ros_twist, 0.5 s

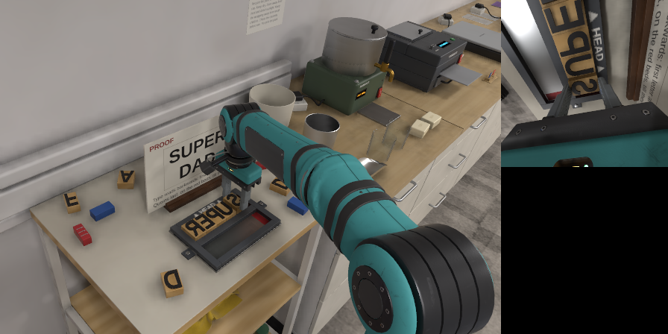R 703 -277 40, 1 -3 -100, 100 7 0, 50. Camera 149 295 759, 53 -59 -61, -68 -73 11

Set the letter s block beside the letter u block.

twist: {linear: {x: 0.000, y: 0.003, z: -0.011}, angular: {x: 0.00, y: 0.00, z: 0.00}}
gripper: {position: 0.040}
